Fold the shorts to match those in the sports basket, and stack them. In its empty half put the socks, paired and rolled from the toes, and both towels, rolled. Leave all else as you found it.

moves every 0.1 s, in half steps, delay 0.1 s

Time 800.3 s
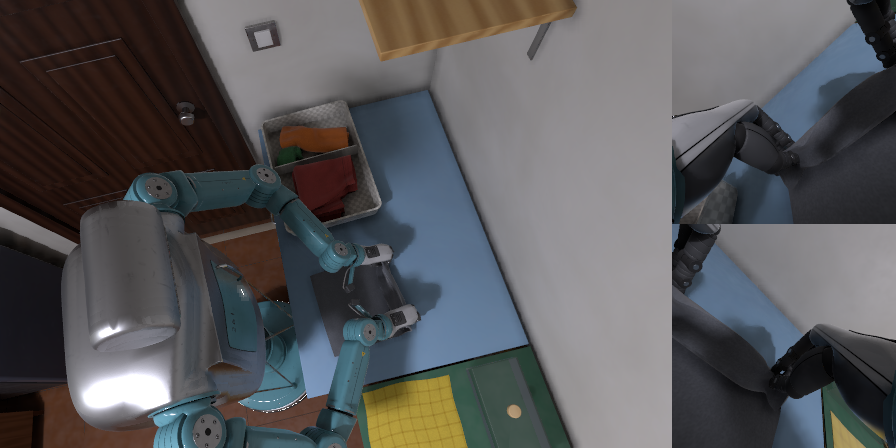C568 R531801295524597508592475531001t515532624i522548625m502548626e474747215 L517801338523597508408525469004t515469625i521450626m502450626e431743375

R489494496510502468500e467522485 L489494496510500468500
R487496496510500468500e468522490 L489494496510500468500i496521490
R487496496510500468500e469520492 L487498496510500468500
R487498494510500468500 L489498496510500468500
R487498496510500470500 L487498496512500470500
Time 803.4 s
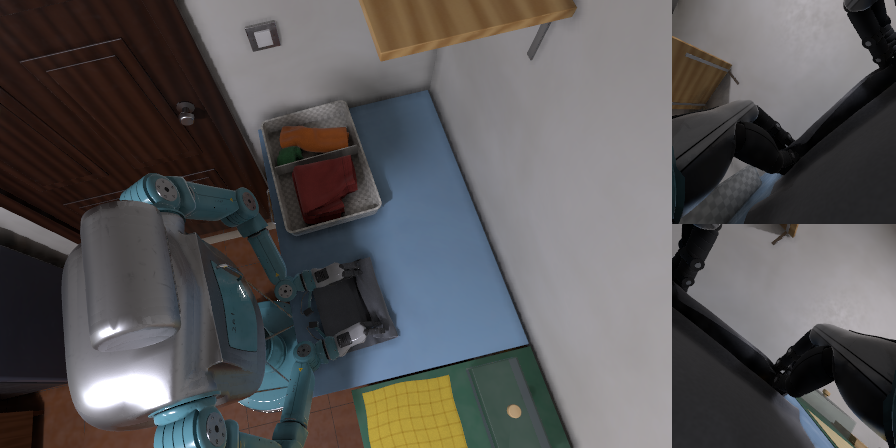C568 R510803288577559525556419519000t515533624i522549625m502549626e450760208 L495803331576559526444581482004t516467624i522448626m505448627e412758367

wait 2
R500498500t503525490i497484492m503491494 L500498500t501475491i497519492m500511494
Rt501513495i498497498m502500497 L500496500t500487496i498504498m500501497
R500496500t500499499i499512500m501512499 Lt499501499i499491499m500487500
Rt500493500i500516500m502515499 L499496502t500505500i500488500
R503496499t500491501i500516499m502515499 L500496500t499507500i500486498m500487498
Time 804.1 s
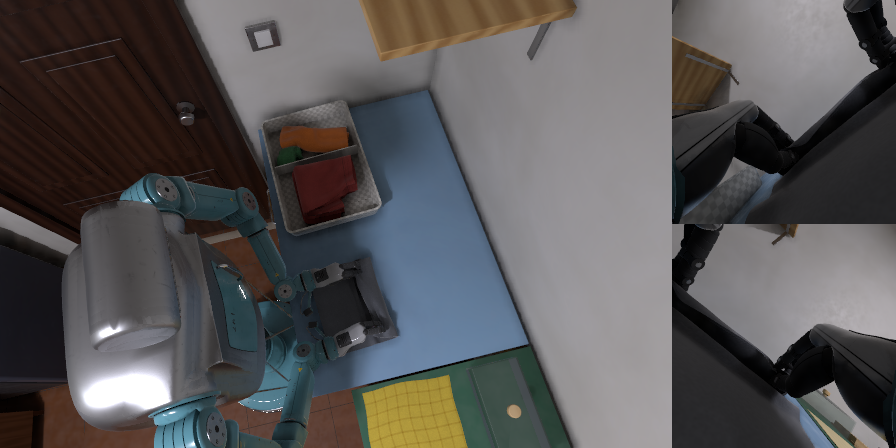C568 R510803289577559525556419519004t515535624i521553626m503554626e450760208 L495803330576559526444581482007t516467624i521445627m504444627e412758367

R500494500 L500494500i500488497m500493498
R496494499t500498500i500503500m500503500 L497496497t500503500i500495499m500497499
R490498497 L492498498t500501500i500500501
R489498496 L489498496t500499500m500501500
R489498496i500499500 L489498496
